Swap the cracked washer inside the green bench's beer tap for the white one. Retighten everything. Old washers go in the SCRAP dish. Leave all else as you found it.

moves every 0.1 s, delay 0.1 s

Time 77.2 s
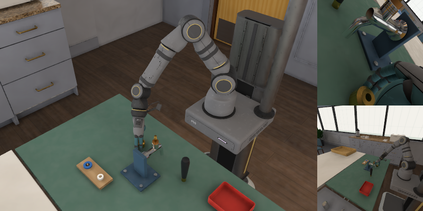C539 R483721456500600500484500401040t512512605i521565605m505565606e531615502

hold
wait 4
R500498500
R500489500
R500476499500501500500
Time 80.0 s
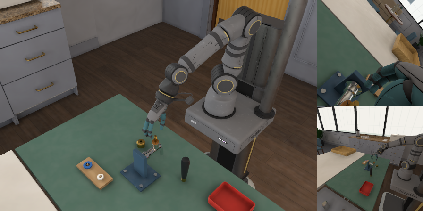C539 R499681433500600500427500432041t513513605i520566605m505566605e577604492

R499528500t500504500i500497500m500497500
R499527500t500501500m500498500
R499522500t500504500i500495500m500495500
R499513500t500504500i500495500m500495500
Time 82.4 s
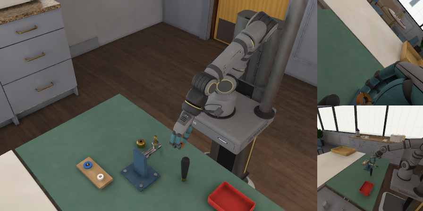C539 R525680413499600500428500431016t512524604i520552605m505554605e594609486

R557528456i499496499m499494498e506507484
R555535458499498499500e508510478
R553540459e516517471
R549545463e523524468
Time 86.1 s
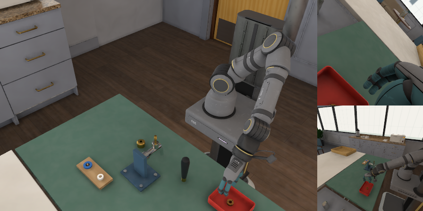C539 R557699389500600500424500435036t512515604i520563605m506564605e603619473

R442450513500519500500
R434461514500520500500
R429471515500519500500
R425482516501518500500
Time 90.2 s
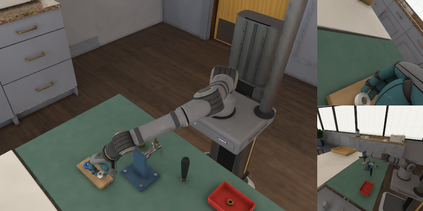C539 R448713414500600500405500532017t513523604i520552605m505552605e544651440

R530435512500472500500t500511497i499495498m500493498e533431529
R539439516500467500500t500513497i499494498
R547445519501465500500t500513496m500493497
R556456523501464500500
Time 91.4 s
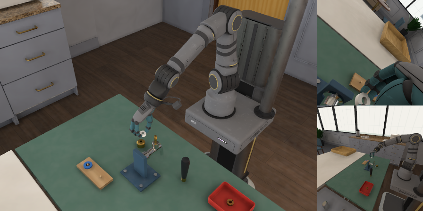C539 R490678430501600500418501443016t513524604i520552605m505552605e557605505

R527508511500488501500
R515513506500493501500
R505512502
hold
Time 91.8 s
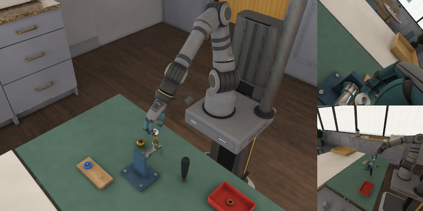C539 R498680433500600500426500433016t513524604i520552605m505552605e556606514

hold
hold
hold
R499501500
R499504499
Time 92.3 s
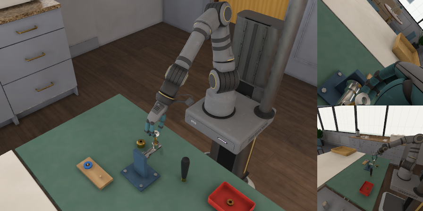C539 R499682433500600500426500433016t513524604i520552605m505552605e556606514

R499506499
R499507499
R499507500
R499507500
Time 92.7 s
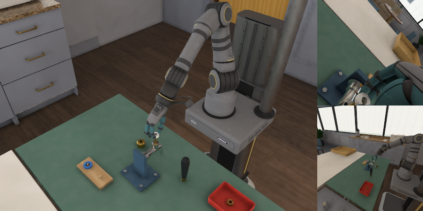C539 R498684433500600500426500433016t513524604i520552605m505552605e556606512

R499507500
R499507500
R499507500
R499507499
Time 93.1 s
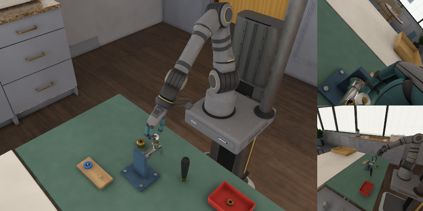C539 R498686433500600500426500433016t513524604i520552605m505552605e557606511

R500507500
R500507500
R500507500
R499507500
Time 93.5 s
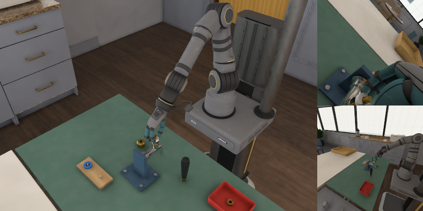C539 R498689433500600500426500433016t513524604i520552605m505552605e557605508

R499507500
R499507500
R499507500
R499506500
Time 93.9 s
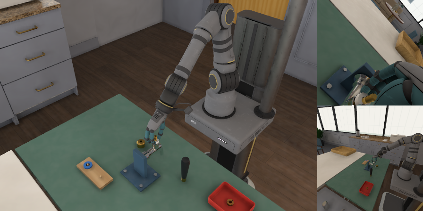C539 R498691433500600500426500433016t513524604i520552605m505552605e557605507

hold
hold
hold
Rt500509498i499496499m500494498
Rt500503500i500499500m500498500
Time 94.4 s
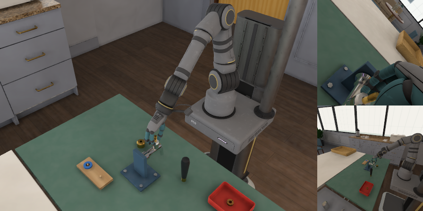C539 R498692433500600500426500433016t513524604i520552605m505552605e557605505

Rt500499500i500501500m500501500
Rt500499500i500501500m500502500
Rt500499500i500502500m500502500
Rt500498500i500503500m500503500
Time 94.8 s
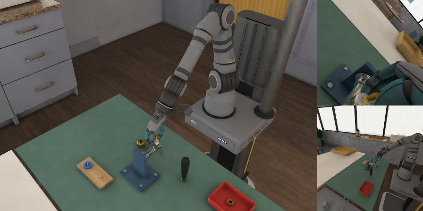C539 R498692433500600500426500433019t512522605i520553605m505554606e557605505

Rt500494500i500508500m500507500
Rt500489500i500513500m500512500
Rt500487500i500515500m500514500
hold
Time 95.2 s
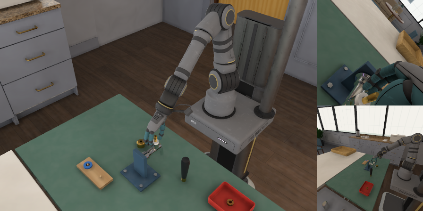C539 R498692433500600500426500433035t512515605i520563605m505563606e557605505

hold
hold
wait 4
R500498500
R500489499
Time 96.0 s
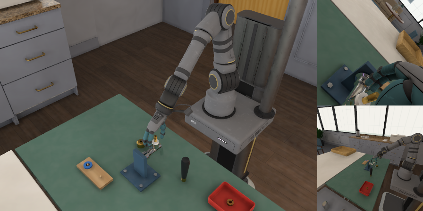C539 R498692433500600500426500433051t512507605i520571605m505571606e557605505

R499478500
R498467501500499500500
R496464505500498499500
R490472516500493499500
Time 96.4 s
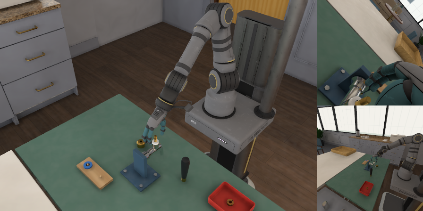C539 R498685433500600500427500432051t512507605i520571605m505571606e556606513

R482487528500487500500
R473506540500479500500
R469524546500473500500
R471543543501469500500
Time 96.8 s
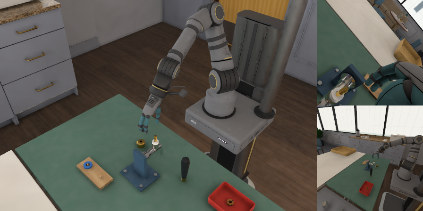C539 R492681443500600500439500420051t512507605i520571605m505571606e546617531

R477557536501468500500
R485564524501470500500
R490562516500475500500
R495551508500483500500
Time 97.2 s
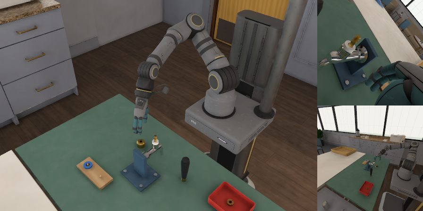C539 R484697454500600500468500405051t512507605i520571605m505571606e535633541

R498536504500490500500
R499520501
hold
hold
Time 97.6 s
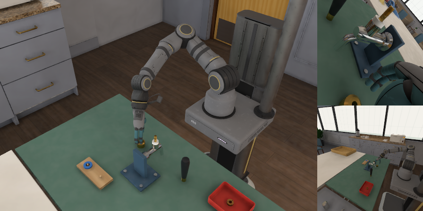C539 R483711457501600500484500401051t512507605i520571605m505571606e529643543

hold
R500501500
R499509499
R499518499t500502500i500497500m500497500
R498523499t500505500i500495500m500495500
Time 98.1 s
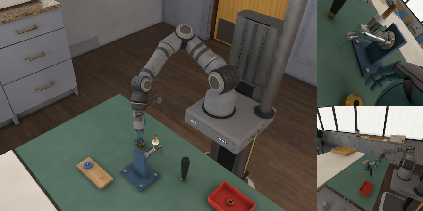C539 R483713457500600500484500401051t512507605i520571605m505571606e529643543

R499523500i500495500m500495500
R499516500t500504500i500495500m500494500
Rt500504500i500495500m500494500
Rt500504500i500495500m500494500
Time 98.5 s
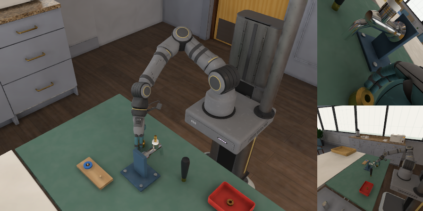C539 R483721456500600500484500401040t512512605i520565605m505564606e526646542

Rt500504500i500495500m500494500
Rt500504500i500495500m500494500
Rt500505500i500495500m500494500
Rt500501500i500495500m500499499
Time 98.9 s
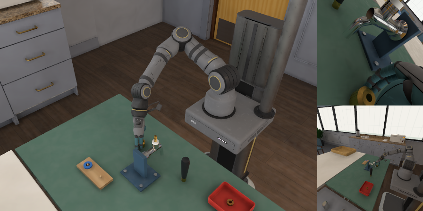C539 R483721456500600500484500401031t512515605i520559605m505558606e526646542

R500498500t501506499i500498499m500497498
R500489499501500501500t501514497i499495498m500494497
R500478499501498501500t502522494i499492497m500490496
R501465498500488500500t502522494i498491497
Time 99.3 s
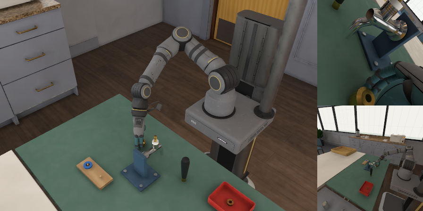C539 R483720456500600500484500401029t513516605i520558605m505557605e526645542

R502455497500475500500i498489497m499489496
R503446494500461500500e483521493
R505442491500450500500
R508443488500444499500
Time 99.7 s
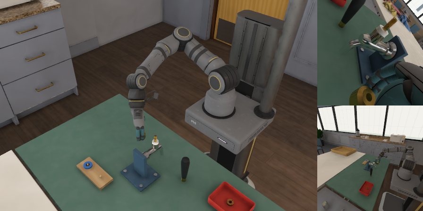C539 R483706456499600501508501400027t513518604i520558605m505556605e525647542

R510446484500442499500
R514452479500441499500
R517458474500441499500
R521467468500441499500
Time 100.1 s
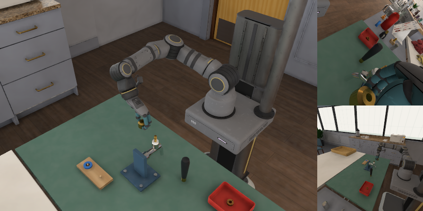C539 R486687451499600500569501427027t513518604i520558605m505556605e514650529

R524477464501443500500e484489427
R525488462501449500500e495483433
R523498466500458500500t500521495m500490497e503479443
R516507476500473500500e506483463
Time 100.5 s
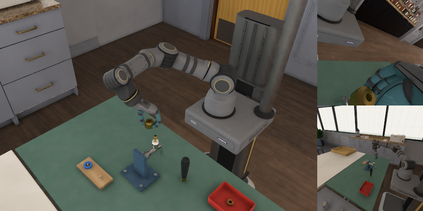C539 R495678438500600501600500494027t513518604i520558605m505556605e508644500

R509514487500486500500e505489481
R503512495e503495494
R501507499
hold
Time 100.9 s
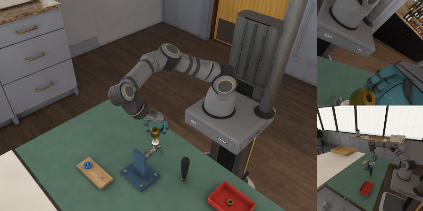C539 R498681433500600501599500512027t512517605i519558605m505556605e509641495

hold
hold
R500501500
R500503501499499500500
R500505501
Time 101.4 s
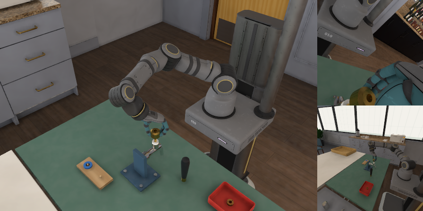C539 R498682433500600501599500512027t512517605i519558605m505556605e509641495

R500506501
R500507500
R499507500
R499506500
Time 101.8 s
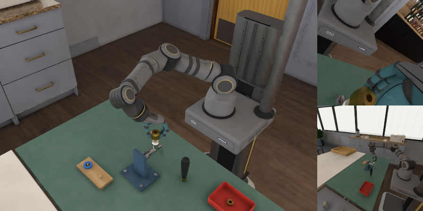C539 R499685433500600500599500513027t512517605i519558605m505556605e509642496

R500506500
R500506500
R500506501
R500507501
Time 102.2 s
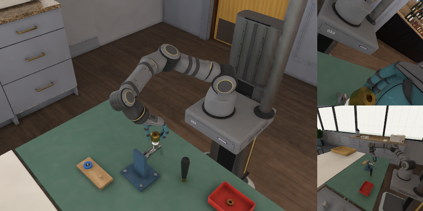C539 R498687433500600500599500513027t512517605i519558605m505556605e509643496

R500507500
R500507500
R500506500
R500506500
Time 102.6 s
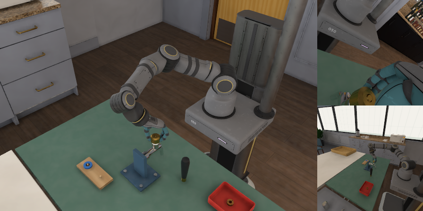C539 R498689433500600500599500513027t512517605i519558605m505556605e508643496

R500506500
R500507500
R500506500
hold
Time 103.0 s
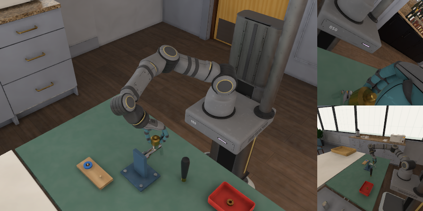C539 R499692433500600500599500513027t512517605i519558605m505556605e508644496

hold
hold
R499501500501501500500t502520494i499491498
R499501500501503500500
R499501500500512500500t502518495m500491497
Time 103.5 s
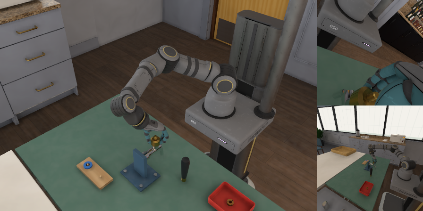C539 R498692433500600500599500512027t512518604i520558605m505556605e508645496

R499501501500524500500
R499501501500540501500
R498501500500553500500t502517496i499492498e511486545
R498500500500561500500
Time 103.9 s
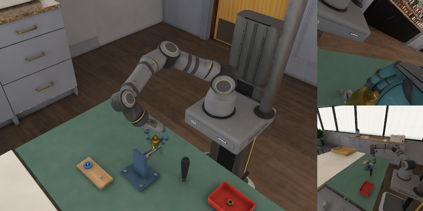C539 R498693433499600500598501481027t511517604i520558605m505557605e509643502

R498500501499564500500
R498500501499565500500
R499501501499566500500
R499500501499566500500
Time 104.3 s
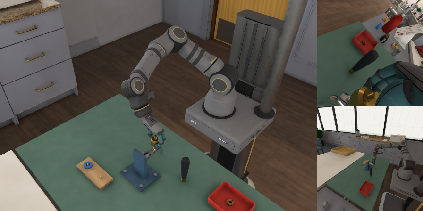C539 R498693433499600500550501413027t511517604i520558605m505557606e520630521

R499500501500566500500
R499500501500565500500
R499500501499563500500
R499500501499556500500
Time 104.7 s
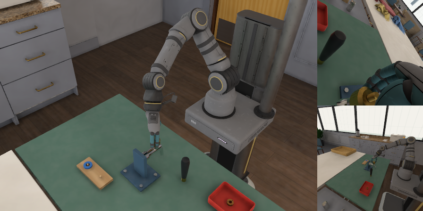C539 R498692433499600501484501401027t511517604i520558605m505557606e536616520

R499500501499548500500e561471450
R499500501500542500500
R500501501500539499500
R501502501500537499500
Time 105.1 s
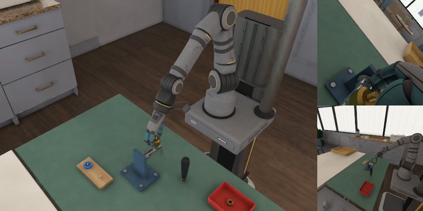C539 R498692433499600500433500426027t511518604i520558605m505557606e558604504

R501502501500536499500
R500501501500537500500
R500501500500546500500t504516496i499491498
R500501500500555501500e503503465
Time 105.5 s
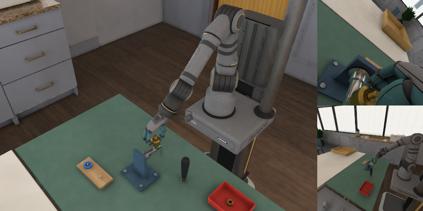C539 R498693433501600500408501462027t511518604i520559605m505557606e564603496

R500501500500562501500e513507447
R500500500501565501500
R501499499501566501500
R501500499500565501500
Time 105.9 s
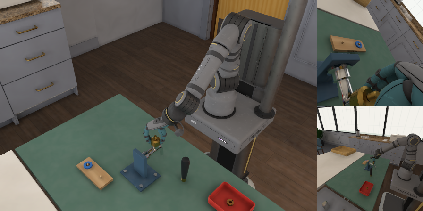C539 R498693434500600500406500533027t512517604i520558605m505556605e566605481

R501500499500564500500
R501500499500564500500
R500501498500564500500
R500501499499563500500
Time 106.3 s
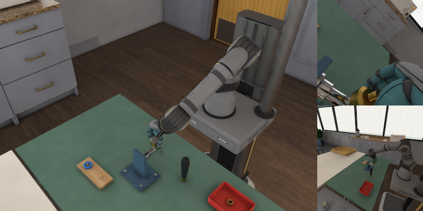C539 R498693434499600500456499590027t512517604i520558605m505556605e570616459

R500501498499554499500
R500500498499542499500
R499500498500525499500
hold
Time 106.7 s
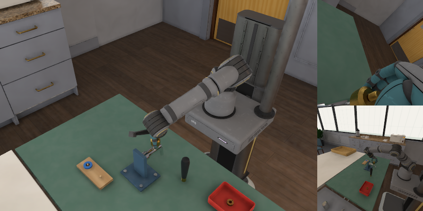C539 R498693434500600500516500599027t512517604i520558605m505556605e562627448

R499500499
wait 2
R499499499499500500500t501509499i500496500m500496499
R499498499499499500500t500501500i500500501m500499500
R499498499499490500500t500499500i500501500m500501500
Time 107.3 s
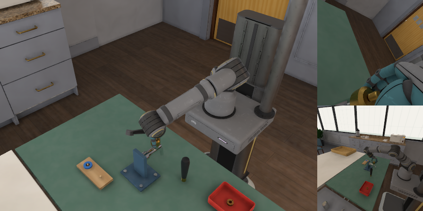C539 R498693434500600501522499598029t511517604i520558606m504557606e560629447

R499499499499476500500t500499500i500502500m500501500
R500499499499459500500t500498500i500502499m500502500
R499498499500446500500t500497500i500502500m500502500
R499498500500439500500t501493500i500507500m500510499e531468533
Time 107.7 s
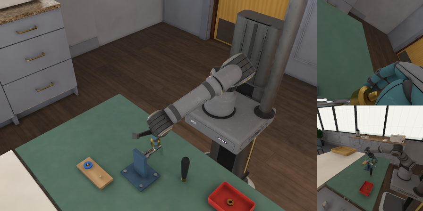C539 R498693433500600500490500600033t511515604i520561605m504560606e565626448

R499499500501436500500t501496500m501511499
R500499500500436501500m501507499e514464552
R499500500500436501500m501502500
R499500500500436500500m500499500e489468567
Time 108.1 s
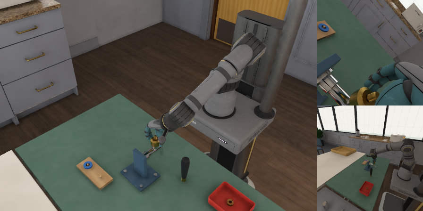C539 R498692433500600500424500565045t512511604i520567606m505569605e574614461

R499500500500436500500
R500501499500436500500m500499500e453481585
R500503499500436500500
R500501499500436500500
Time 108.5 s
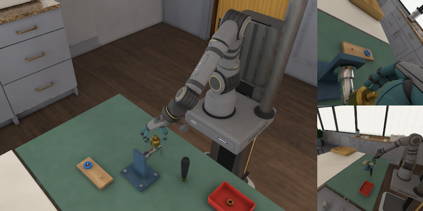C539 R498693433500600501400500493045t512510604i520567606m505568605e567604487

R499500499500436500500
R499499499500436500500
R498500500499436500500
R498501500500436500500
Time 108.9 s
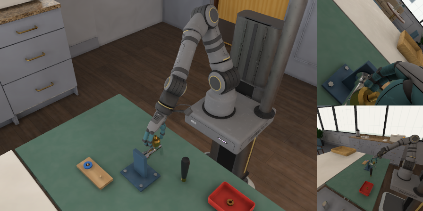C539 R498692433500600501433501425045t512510604i520567606m505568605e545611516

R499501500500435500500
R500501499500434500500
R501501499500434499500
R501501500500434499500e460558473
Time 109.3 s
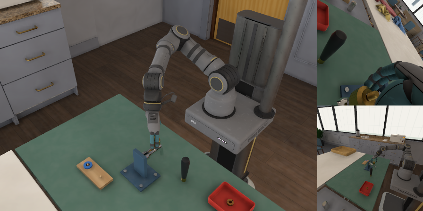C539 R498693433499600501505501400045t512510604i520567606m505568605e521640533

R501501500500435499500
R501501500499435500500
R500500500500435500500t500503500i500497500m500497500e478517445
R500500500500435500500t500505500i500495500m500495500
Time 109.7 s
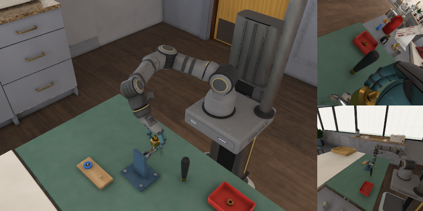C539 R498693433500600500574500433045t512510604i520567606m505568605e509657522

R500499500500437500500i500495500m500495500e490494441
R500499500500446501500t500505500i500494500m500495500
R500498500500459501500t500504500i500494500m500495500e500486464
R500498500501476501500t500504500i500494500m500495500
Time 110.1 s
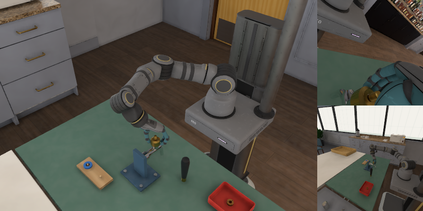C539 R498693433500600500600500497033t512516604i520561606m505562605e504658503

R500499500501492501500t500499500i500494500m500495500
R500499500500509501500t500501500i500498500m500499500
R499499500500523500500t500507499i499495499m500498499
R498500500500540500500t501515497i499493498m500495498
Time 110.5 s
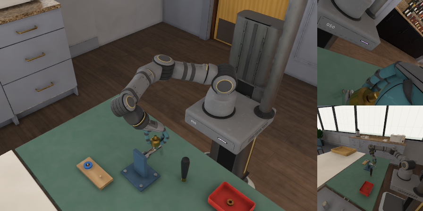C539 R499693433500600500600500505031t513515605i520558606m505559606e505655498

R499500500500552500500t501518496i499491497m500492497e507496547
R499500500500561500500
R499499500499564500500i498491497
R499499500499565500500t503515497e525479554
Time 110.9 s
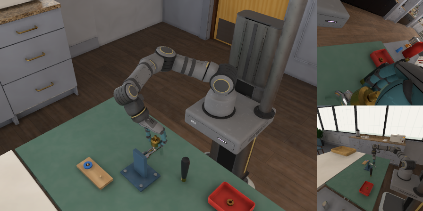C539 R498693433499600501584501446028t511518604i521558605m505559605e507653512

R499499500499565500500
R499499500499565500500
R499499500499565500500
R499499500499565500500
